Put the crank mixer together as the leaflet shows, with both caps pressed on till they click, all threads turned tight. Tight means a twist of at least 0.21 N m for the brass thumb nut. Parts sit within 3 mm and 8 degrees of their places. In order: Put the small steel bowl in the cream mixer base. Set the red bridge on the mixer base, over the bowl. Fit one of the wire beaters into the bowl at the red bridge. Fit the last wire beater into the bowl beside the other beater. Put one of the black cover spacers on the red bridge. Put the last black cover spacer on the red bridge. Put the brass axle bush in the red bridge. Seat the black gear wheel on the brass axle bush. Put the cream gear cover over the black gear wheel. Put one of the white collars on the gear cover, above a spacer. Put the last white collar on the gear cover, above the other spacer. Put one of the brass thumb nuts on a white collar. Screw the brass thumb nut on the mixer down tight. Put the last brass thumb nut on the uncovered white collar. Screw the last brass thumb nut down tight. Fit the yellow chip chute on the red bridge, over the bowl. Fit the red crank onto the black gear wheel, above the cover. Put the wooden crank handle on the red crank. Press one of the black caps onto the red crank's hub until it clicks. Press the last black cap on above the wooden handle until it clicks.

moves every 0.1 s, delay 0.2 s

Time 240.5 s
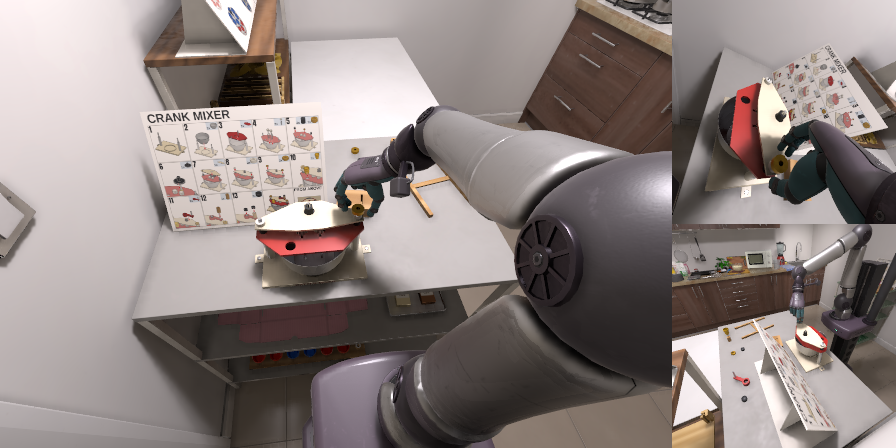C552 R511618353500600500409500542041t515519625i524575626m506575625r490542559l479539554e532530265

R500500500r500500502l500500502
R496501500r500500502l500500502
R491503500
R485503495r500499501
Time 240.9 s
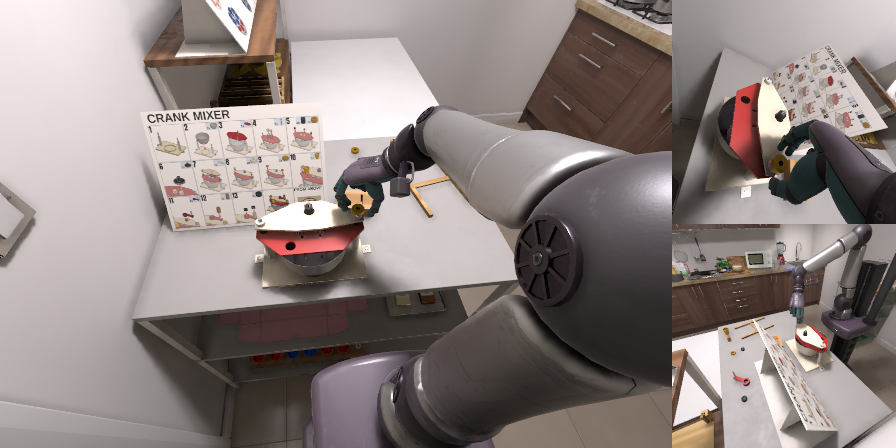C552 R511618353500600500409500542040t515519625i524574626m506574625r490541564l479539558e533530265

R480502491
R476500494
R475500501
R480500513t500505499
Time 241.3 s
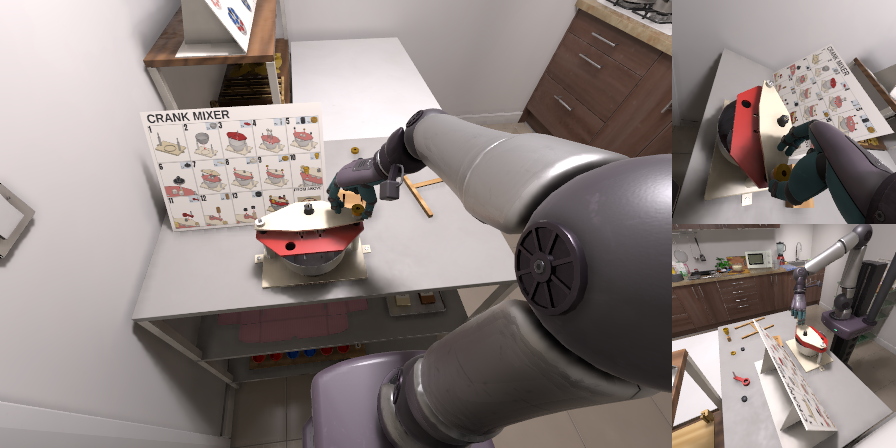C552 R506619351500600500409500542044t514516625i524574626m506574625r490540566l479539560e532530264

R488500521t499507499
R501500525t497508499
R513500523
R523500514t491501500
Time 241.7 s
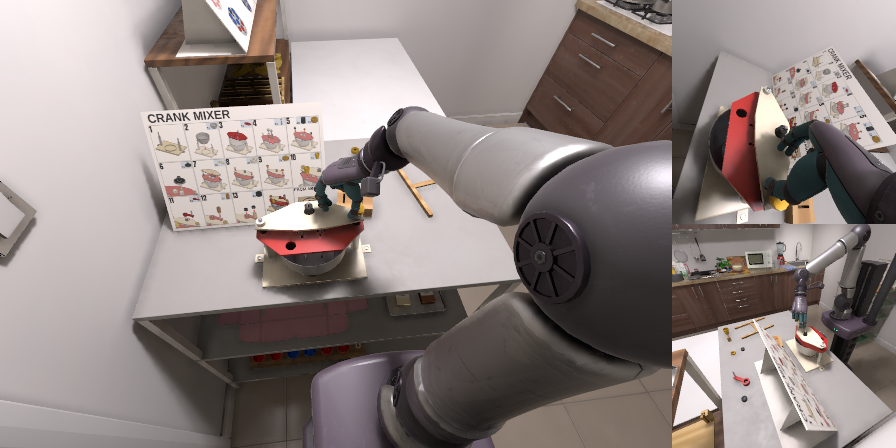C552 R500619355500600499409500542040t521519624i524574626m506574625r490540566l479539560e533530267

R528501502t490496500
R525501488t492491501
R516501477t497487501
R502501474t500487502
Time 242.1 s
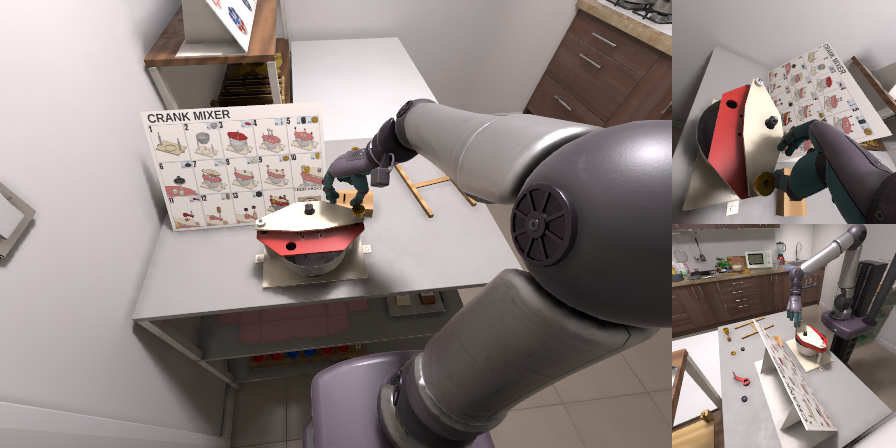C552 R506619359500600500409500542029t512530622i524574626m506574625r490540566l479539560e535530271

R490500476t505490501
R480500487t508495501
R476500498t509500501
R479500511t508505501
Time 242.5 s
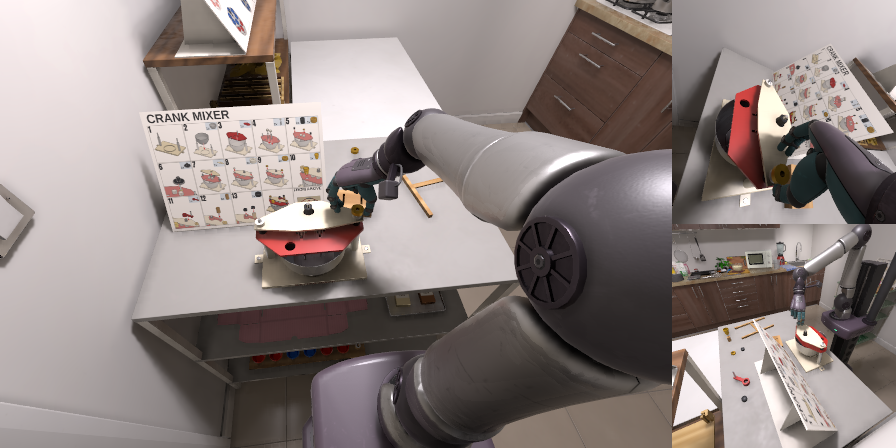C552 R506620352500600500409500542047t508512624i524574626m506574625r490540566l479539560e532530265

R487500520t506510500
R500500524t502513500
R513500523t496513499
R523500514t494509499
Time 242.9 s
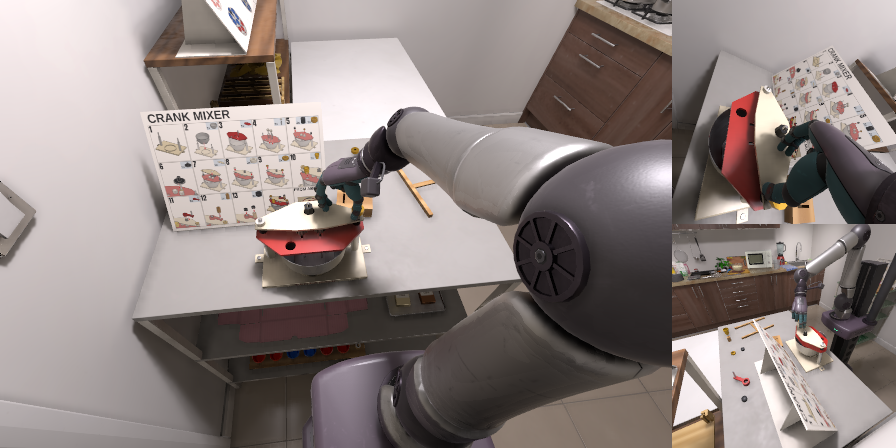C552 R500620355500600499409500542048t523512625i524574626m506574625r490540566l479539560e533530267

R528501503t491502500
R526501489t489494501
R518502479t488485503
R505502474t490477504
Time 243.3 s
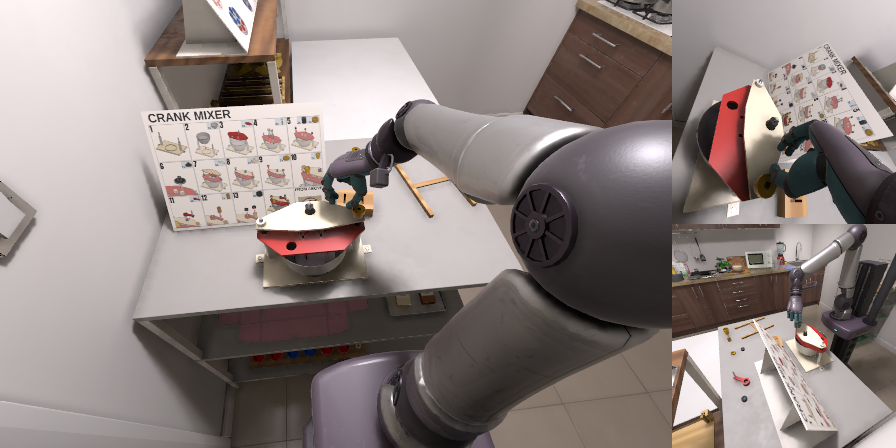C552 R505619358500600500409500542022t521538621i524574626m506574625r490540566l479539560e535530271

R494503474t497470505
R484503482t500466506
R480503492t506463506
R484504504t513463506
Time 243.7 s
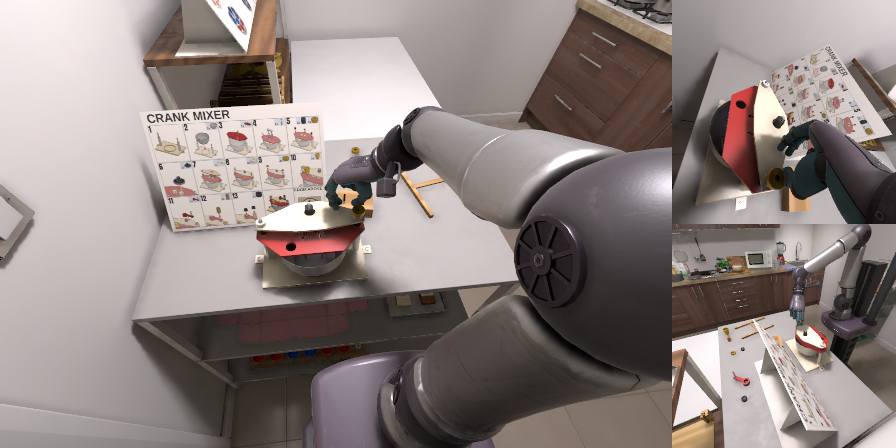C552 R506619353500600501409500542020t499539618i524574626m506574625r490540566l479539560e533530265

R491504513t519466504
R504505517t524471503
R515505516t525476502
R524505507t524480501
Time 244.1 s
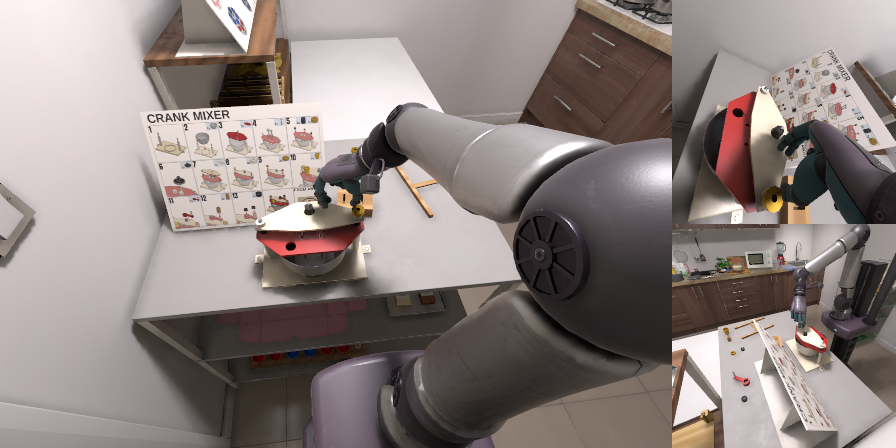C552 R500619356501600501409500541042t498517622i524574626m506574625r490540566l479539560e533530267

R528505496t524483500
R523502484t521492499
R514500478t510505500
R508500482t491517501
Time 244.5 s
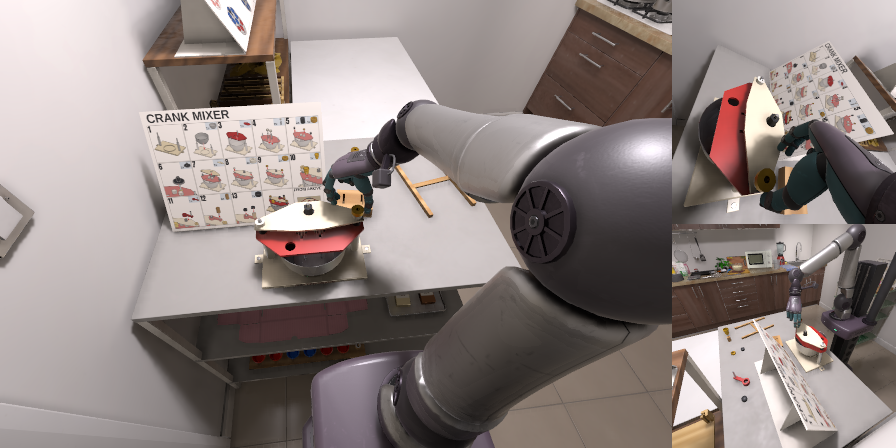C552 R506620358500600500409500541062t524498624i524574626m506574625r490540566l479539560e534530271

Rt488519501
R502500495t488515500
hold
hold
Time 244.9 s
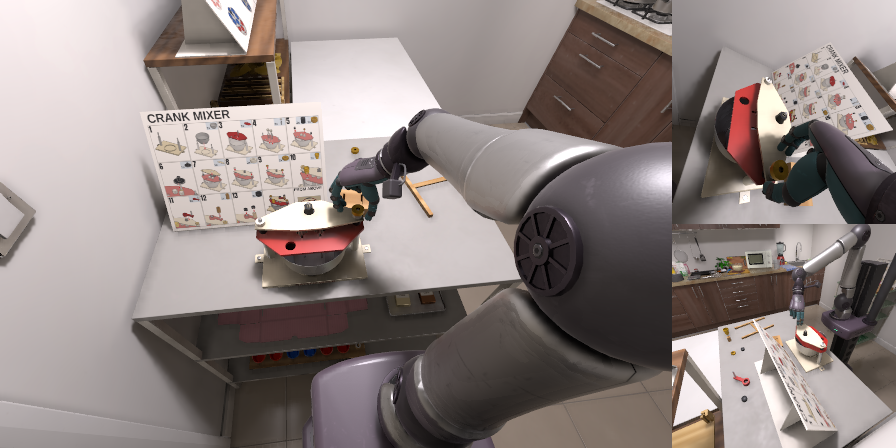C552 R509620353500600500409500542046t519514625i524574626m506574625r490540566l479539560e533530266

Rt498502500
R499499499t499503500
R493498495t499503500
R486498491
R479498494t499504500
R476498501t499506499
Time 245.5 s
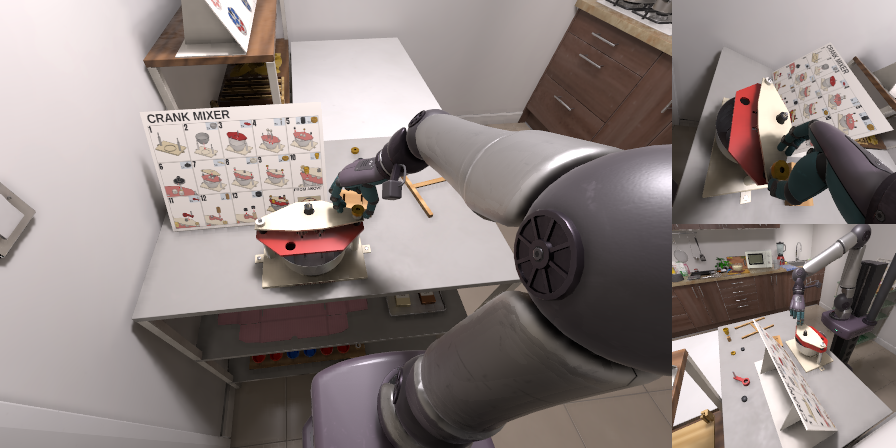C552 R508620353500600500409500542042t515517625i524574626m506574625r490540566l479539560e533530266

R479499512t500508499
R487499522501500501500t499510499
R501500525t496509499
R514500523t493506499
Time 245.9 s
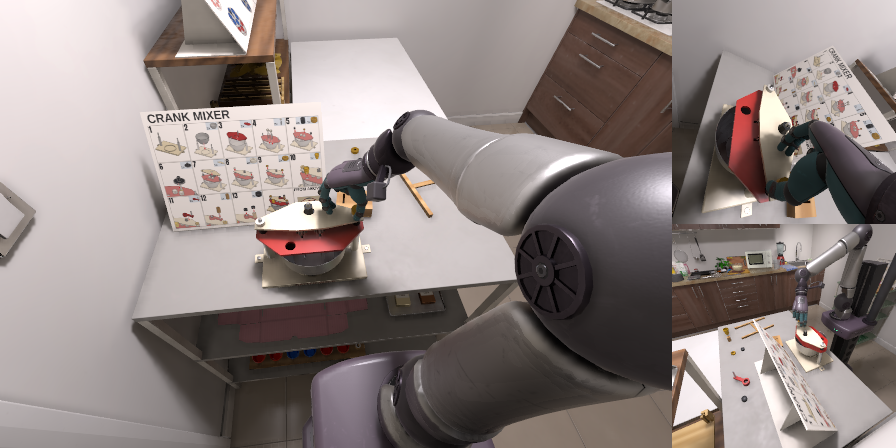C552 R502620352500600500409500542044t518515625i524574626m506574625r490540566l479539560e532530265

R523501513t492500500
R527501501t493496500
R523501487t495492501
R516501479t498490501
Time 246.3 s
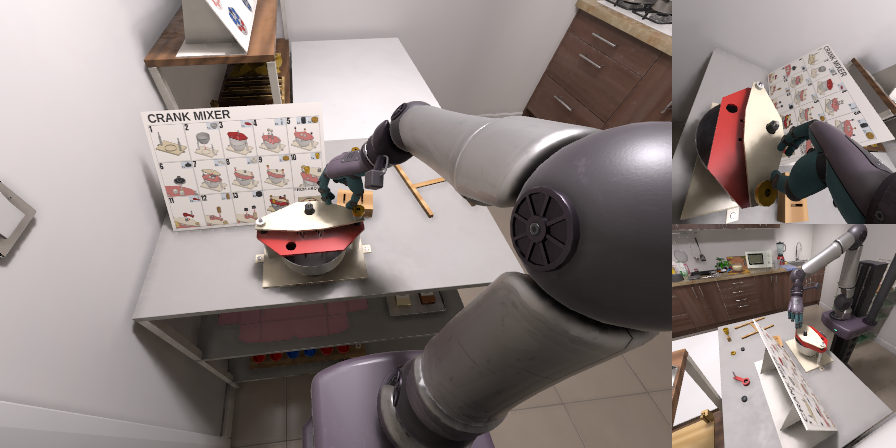C552 R503620359499600500409499542030t515529623i524574626m506574625r490540566l479539560e535530271

R509501480t502489501
Rt505491501
Rt508494501
Rt506498501
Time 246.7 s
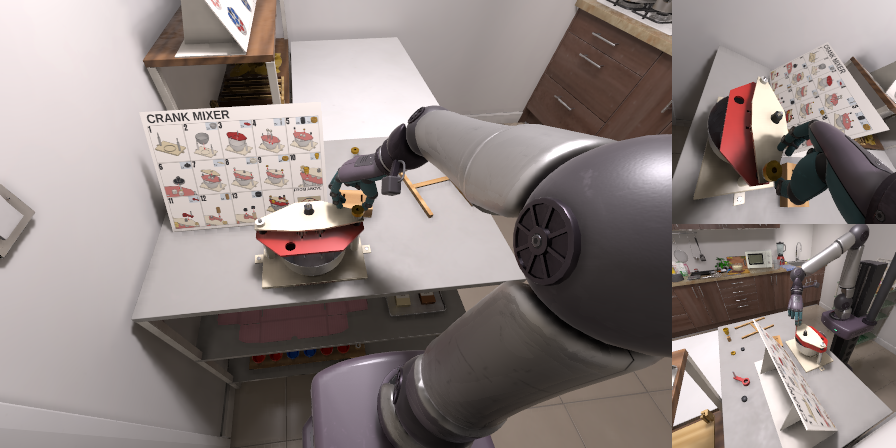C552 R508620355499600501409499542039t507521623i524574626m506574625r490540566l479539560e533530267

Rt503502500
R501499499
R499499498t500503500
R493499493500500499500
R486499489499500499500t499502500
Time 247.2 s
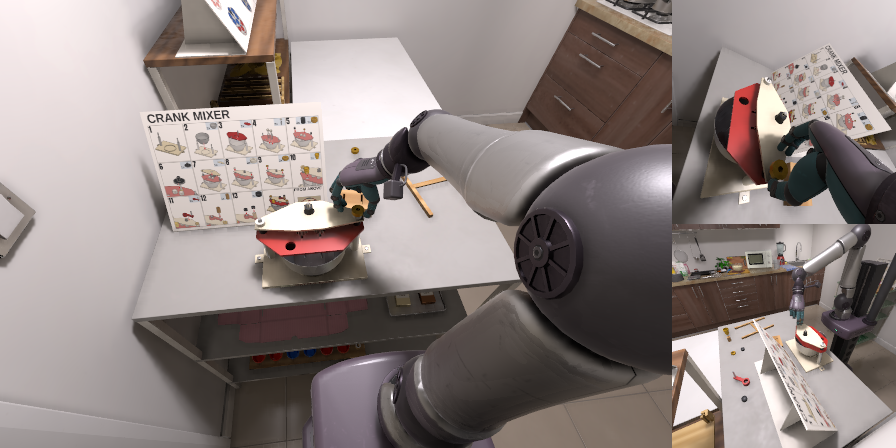C552 R509620353499600501409499542042t516517624i524574626m506574625r490540566l479539560e533530266

R479499493t500503500
R475499501t501505500
R480500513t500506500
R487500521t499509499
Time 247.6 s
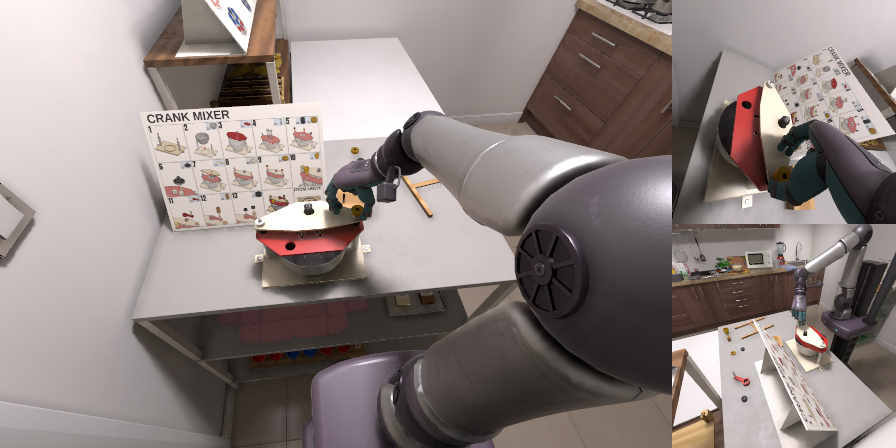C552 R505620352500600500409500542044t515515625i524574626m506574625r490540566l479539560e532530264

R501500525t497509499
R513500523t493507499
R523501513t491501499
R528501501t492496500
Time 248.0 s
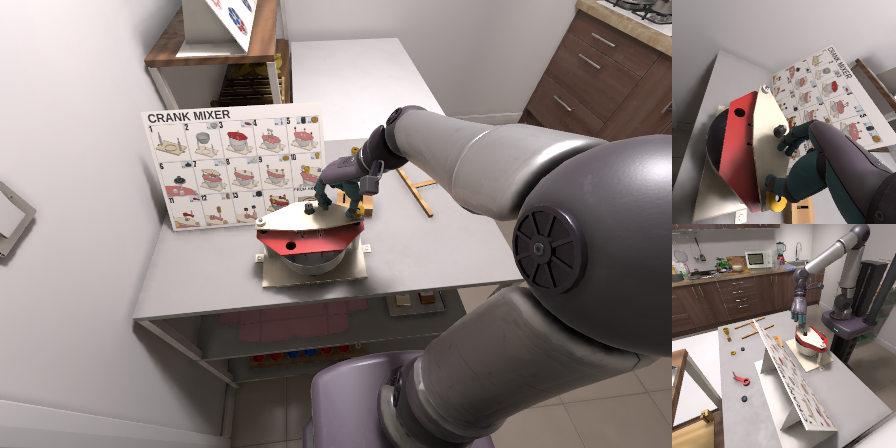C552 R501620356500600499409501542037t521523624i524574626m506574625r490540566l479539560e534530269

R524501487t494492501
R515501478t497488502
R501501474t501487502
R489500475t505490501
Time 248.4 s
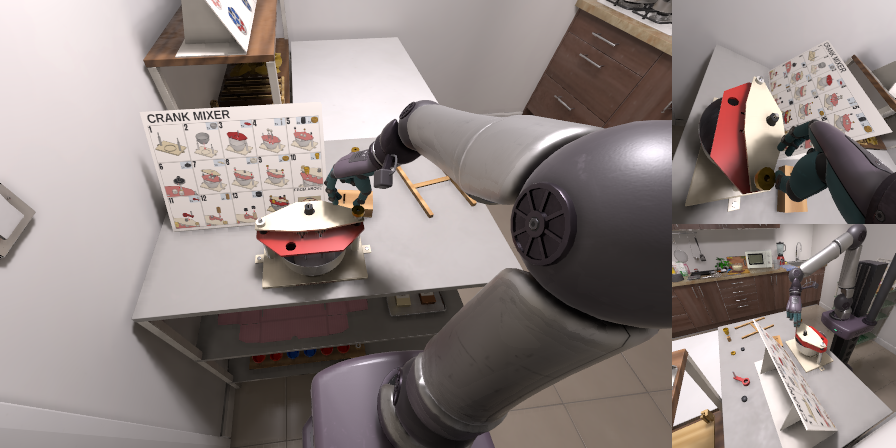C552 R507620358500600500409501542030t511529622i524574626m506574625r490540566l479539560e534530270

R479500485t508495501
R475500498t509500501
R479500512t508505500
R487500522t505509500
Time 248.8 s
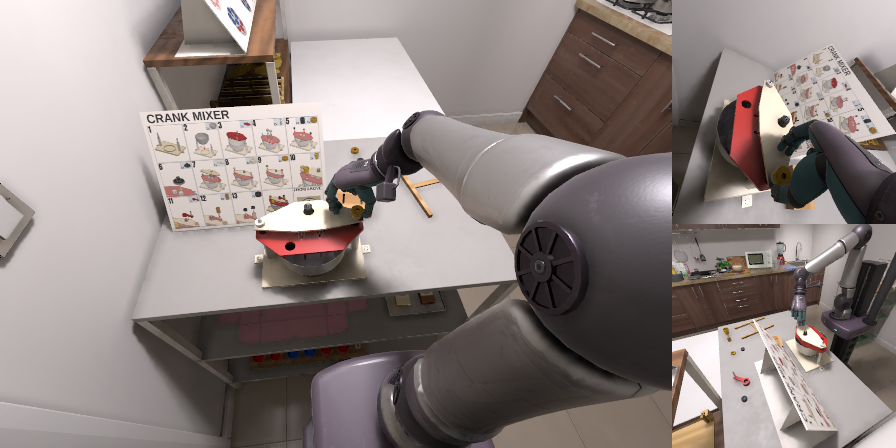C552 R505620352500600500409500542048t509511624i524574626m506574625r490540566l479539560e532530264

R501500526t501511499
R513500524t496511499
R524500515t494508500
R530501503t492500501
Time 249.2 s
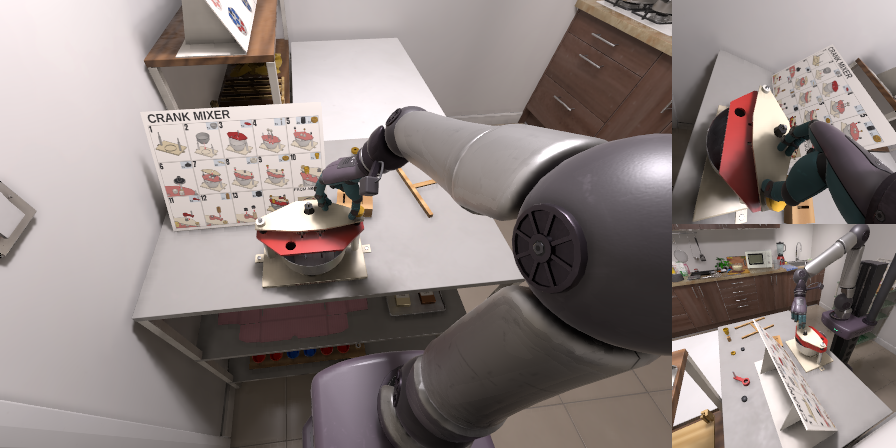C552 R500620356500600499409501542044t526515624i524574626m506574625r490540566l479539560e534530269

R527501488t489493501
R518502477t488485502
R504502472t492478503
R492503473t498472505
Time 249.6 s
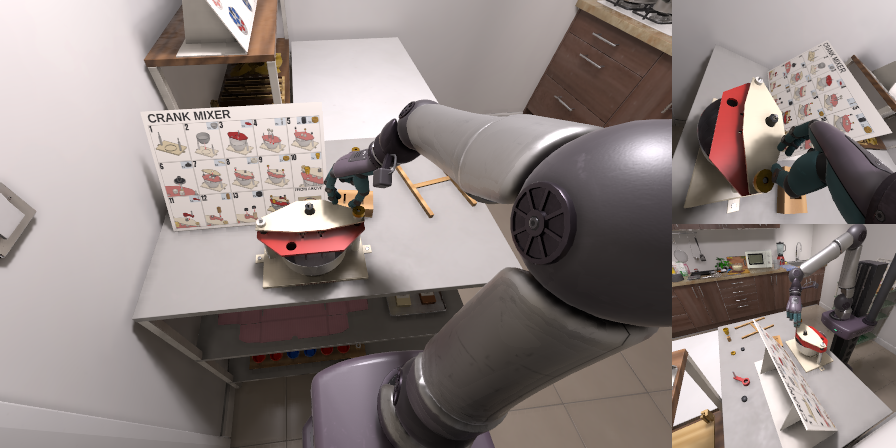C552 R507620358500600500409500542022t518538621i524574626m506574625r490540566l479539560e535530270

R482503482t505468506
R478503492t510466506
R481503504t520467506
R488503513t527471505
